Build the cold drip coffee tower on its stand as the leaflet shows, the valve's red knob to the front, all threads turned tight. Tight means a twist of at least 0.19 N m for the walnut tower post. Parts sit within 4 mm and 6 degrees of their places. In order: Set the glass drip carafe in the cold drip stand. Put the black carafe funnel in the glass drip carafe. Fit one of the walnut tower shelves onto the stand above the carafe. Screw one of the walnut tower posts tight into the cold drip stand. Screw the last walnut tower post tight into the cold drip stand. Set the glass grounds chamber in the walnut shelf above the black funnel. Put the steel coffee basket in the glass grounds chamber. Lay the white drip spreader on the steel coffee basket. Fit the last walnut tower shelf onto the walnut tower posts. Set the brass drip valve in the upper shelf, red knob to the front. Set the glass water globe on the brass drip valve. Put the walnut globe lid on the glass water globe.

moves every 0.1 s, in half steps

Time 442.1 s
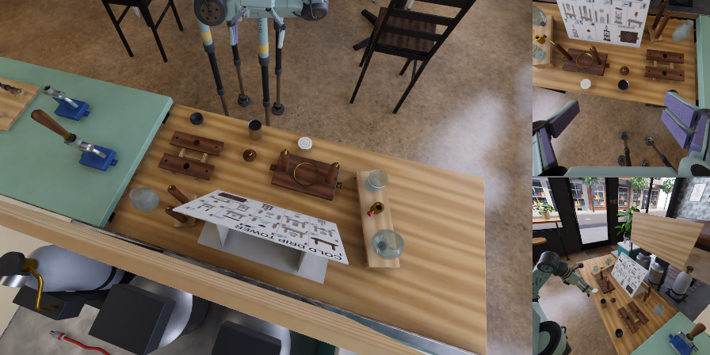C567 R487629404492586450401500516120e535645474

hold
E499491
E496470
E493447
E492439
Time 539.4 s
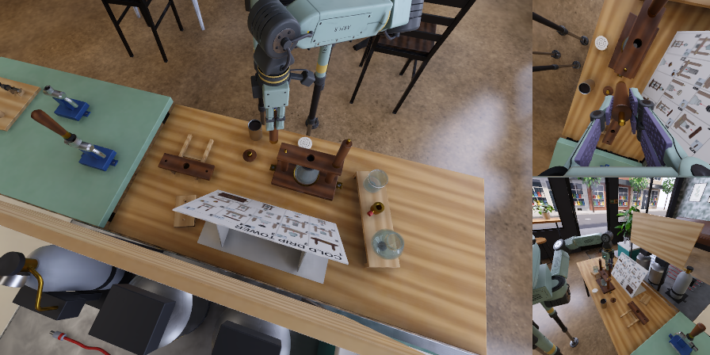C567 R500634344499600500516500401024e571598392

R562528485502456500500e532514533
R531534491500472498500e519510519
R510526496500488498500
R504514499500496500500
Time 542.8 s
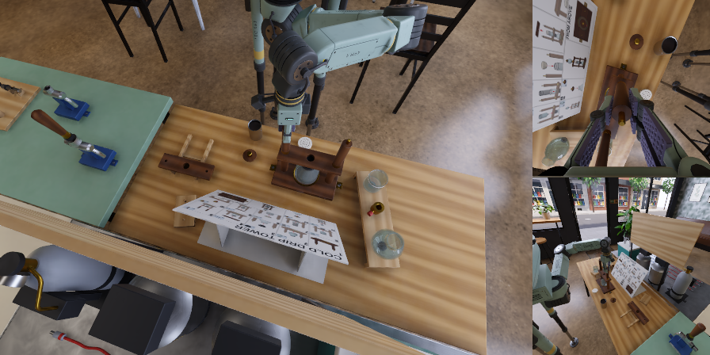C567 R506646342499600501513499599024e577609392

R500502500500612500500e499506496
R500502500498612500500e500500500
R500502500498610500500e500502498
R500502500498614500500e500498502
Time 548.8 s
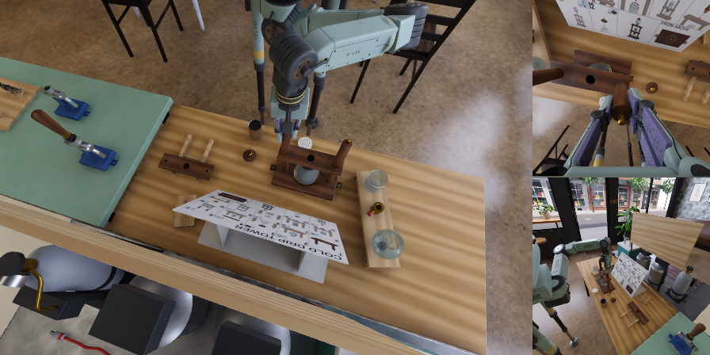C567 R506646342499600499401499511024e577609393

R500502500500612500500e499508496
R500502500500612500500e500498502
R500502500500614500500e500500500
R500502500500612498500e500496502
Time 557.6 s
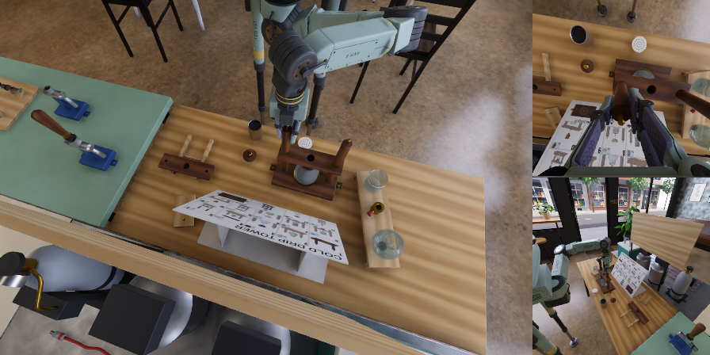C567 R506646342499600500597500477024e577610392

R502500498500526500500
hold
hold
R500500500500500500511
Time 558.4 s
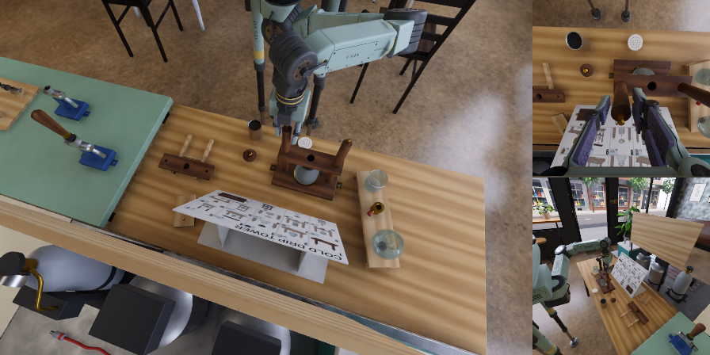C567 R506646342500600500596500472035e578611391

R500500498500454500500
R500500500500414500500
R500500502500392500500e495448531
R500500500500388500500e495464521
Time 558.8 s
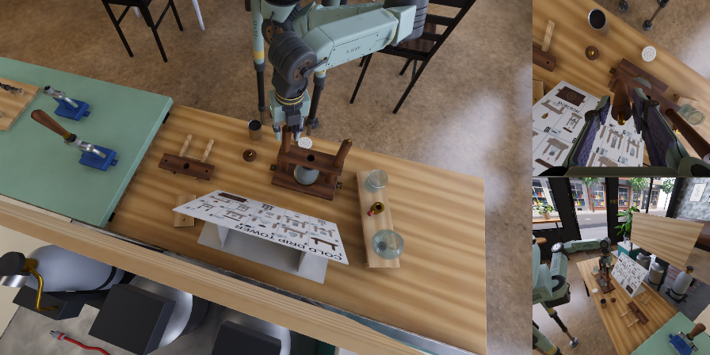C567 R506646342500600500595500531035e577605395

R500500500500386500500e498478514
R500500500500388502500e502500502
R502500500500386500500e500498502
R500500500500386500500e500502500
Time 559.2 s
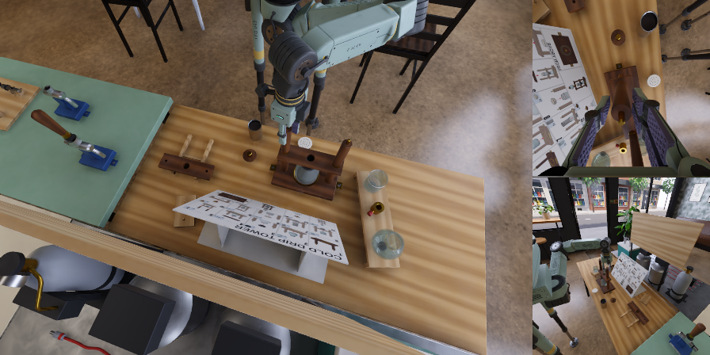C567 R506646342500600500543500590035e577603396

R500500500500390500500e500502500
R500500500500388502500e501498504
R500500500500390500500e502502500
R500500500500390500500e500498500
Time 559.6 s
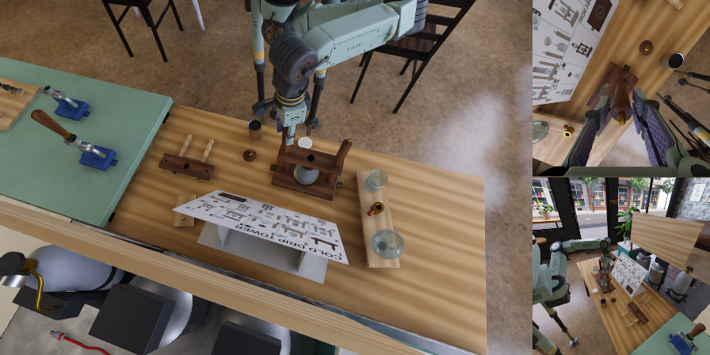C567 R506646342500600500466500594035e576602396

R500500500500388500500e500500500
R502500500500386500500e500502500
R500500500500386500500e500498502
R500500500500388500500e500500500
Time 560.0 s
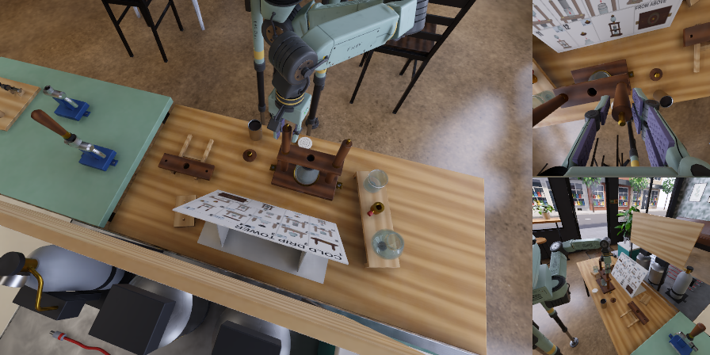C567 R506646342500600500409500541035e576602396

R500500502500386500500e500496502
R500500500500386502500e500502500
R500498500500386500500e500502498
R500500500500386500500e498498500
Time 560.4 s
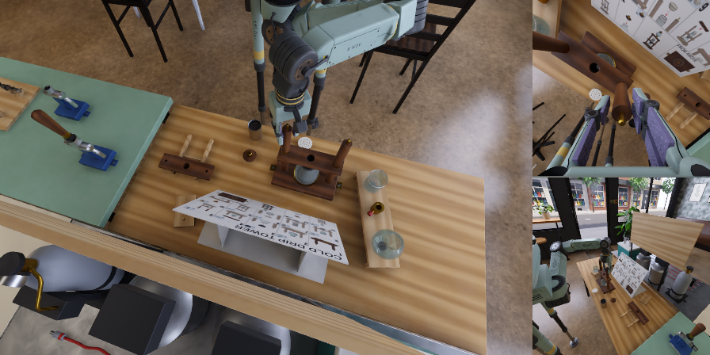C567 R506646342500600500408499462035e577602397

R498500500500388500500e500500498
R500500500500388500500e501508496
R500500500500390502500e500504498
R500500500500386500500e502504498
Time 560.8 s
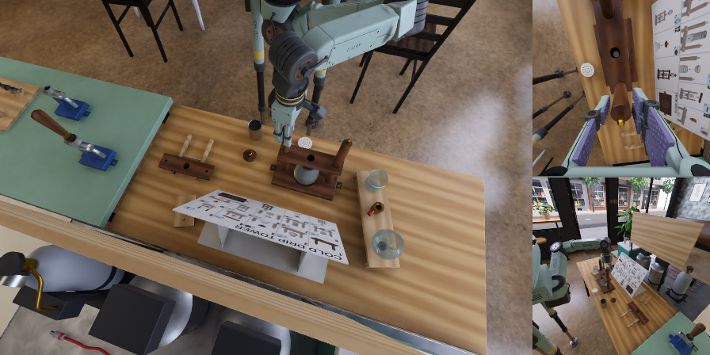C567 R506646342499600499463499407035e577603396

R500500500500388500500e500498500
R500500500500396500500e497488507
R502500500500432500500
hold
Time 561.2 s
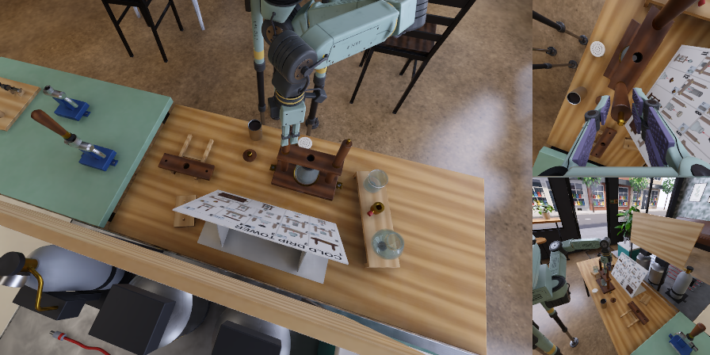C567 R507646342500600499523499403035e576601397

hold
R498500500500500502478
R498500500
R500500500
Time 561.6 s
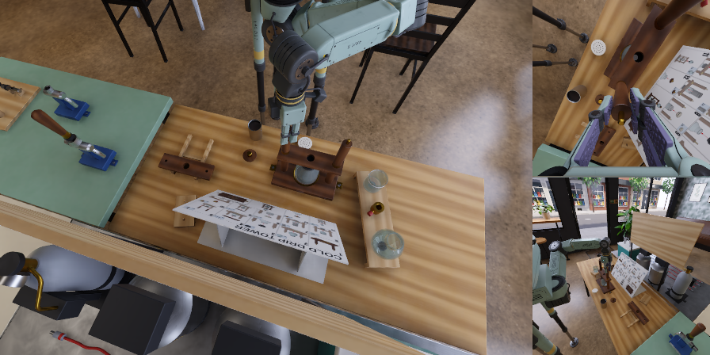C567 R506646342499600499523500403025e576601398

hold
hold
hold
hold
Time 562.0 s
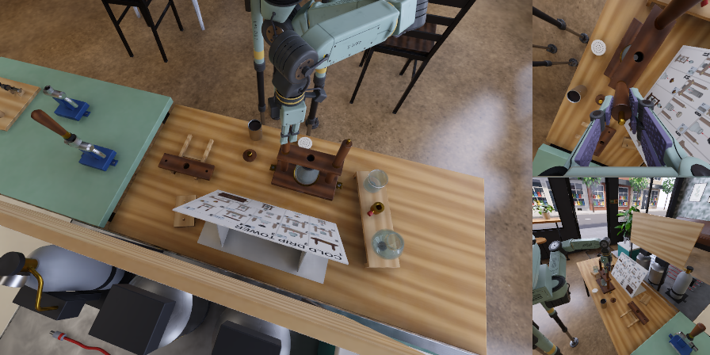C567 R506646342499600499523500403024e576601398

hold
R502500500500546498500
R502500500500590498500
R502500498500614500500e506556466
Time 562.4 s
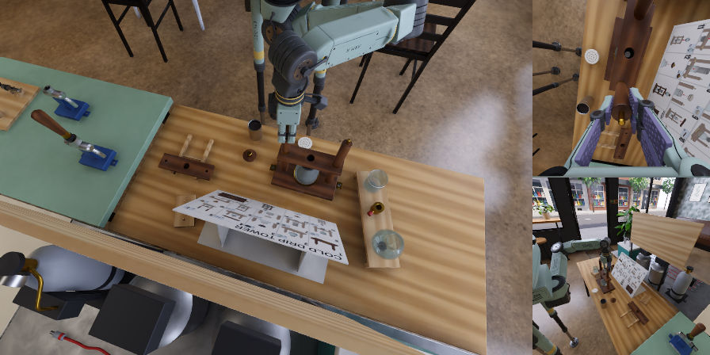C567 R506646342499600500483500401024e577604395

R502500498500612500500e505536479
R500500498500612500500e502518489
R500500498500614500500e500498500
R500500498498612500500e499508496
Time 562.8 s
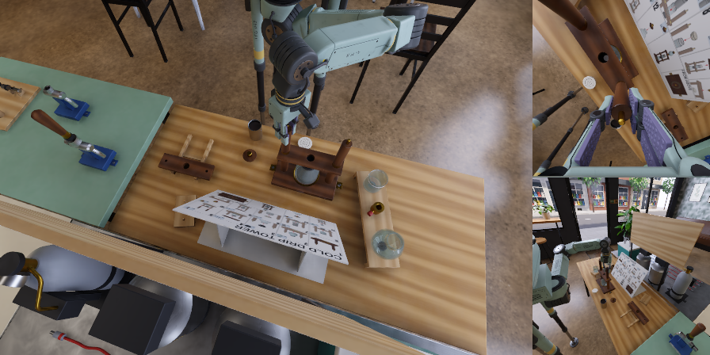C567 R506646342499600500417499444024e577609393

R500500498498614500500e500502500
R500500498498614500500e500502500
R500500498498614500500e500496502
R500500498498614500500e500496502
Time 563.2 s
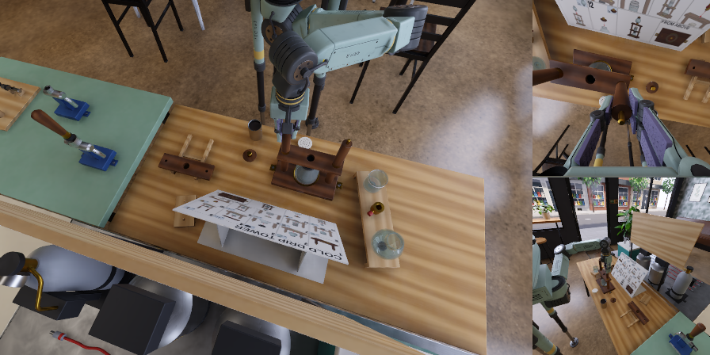C567 R506646342499600500402499520024e577610392

R500500498498612500500e500500500
R500500498500614500500e498494502
R500500498500612500500e499506496
R500500500498612500500e500500500
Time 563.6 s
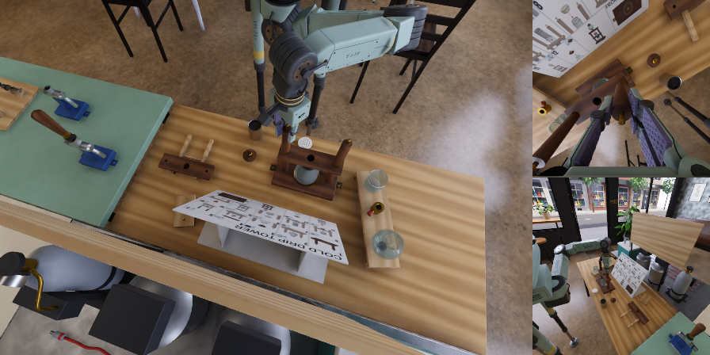C567 R506646342500600500447500585024e577610392

R500500500498614500500e502502502
R500500500498614500500e501496504
R500500500500614500500e498494502
R500500500498610500500e500500500
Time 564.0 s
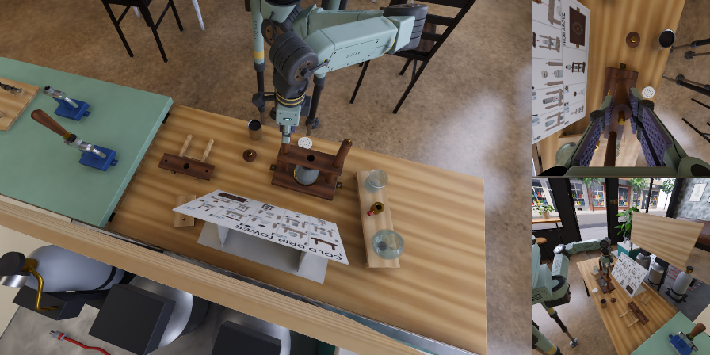C567 R506646342499600500525500597024e577610393

R500500500498612500500e501496504
R500500500498612500500e499506496
R500500500498614498500e500500500
R500500500498614500500e500504498
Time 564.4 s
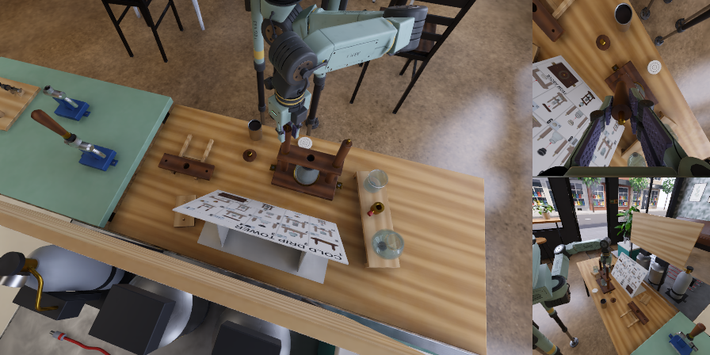C567 R506646342500600500587500549024e577610392

R500500500500612500500e500498502
R500500500500610500500e501496504
R500500500500606500500e500498502
R500500500500570500500
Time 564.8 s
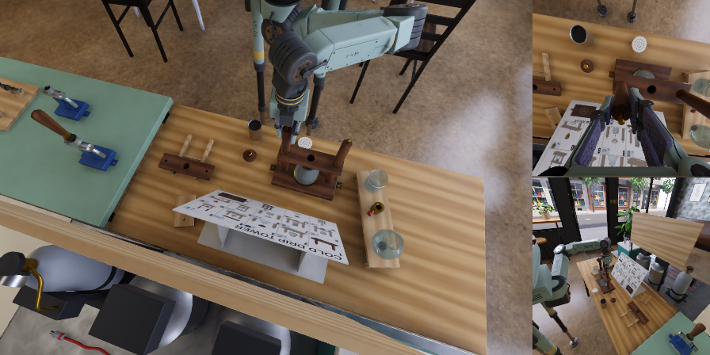C567 R506646342499600500597500477024e577610392

R502500500500528500500
hold
hold
R500500500500498500511
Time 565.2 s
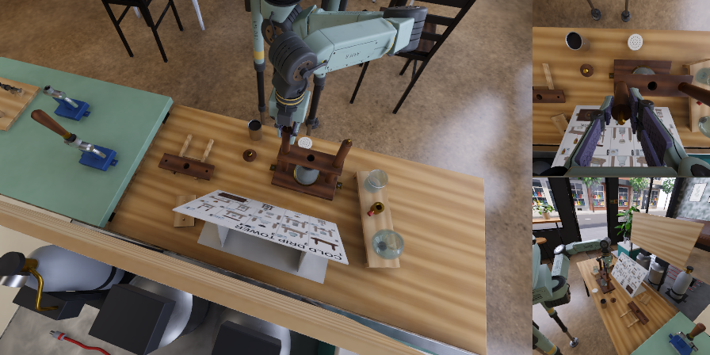C567 R506646342499600500596500471024e577610392

hold
hold
hold
R500500500500494500500
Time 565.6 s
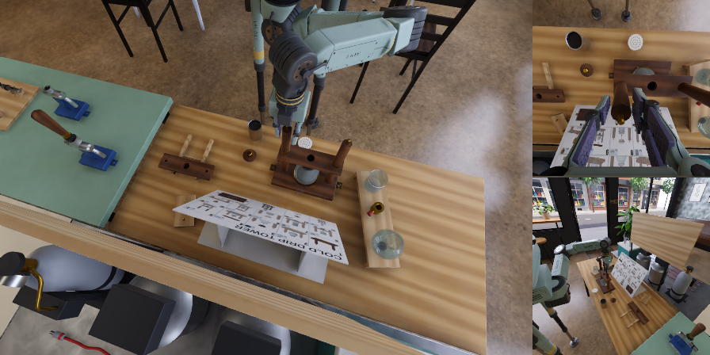C567 R506646342499600500596500472035e577610392

R500500500500456500500
R500500500500414500500e498458525
R500500500500392500500
R500500500500386500500e497470519
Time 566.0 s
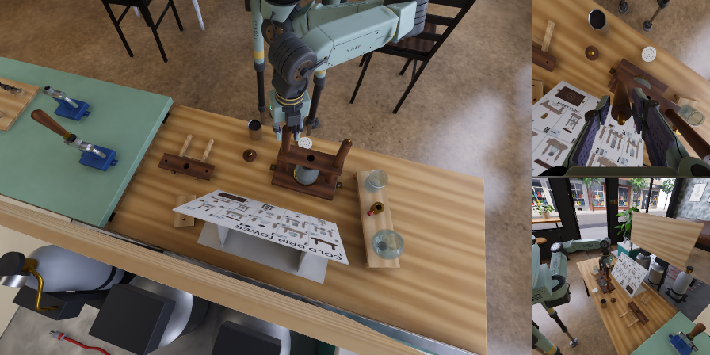C567 R506647342500600500595500531035e577603396

R500500500500388500500e499488508
R502500500500388500500e502500502
R500500500500388500500e502502500
R500500500500388502500e501498504
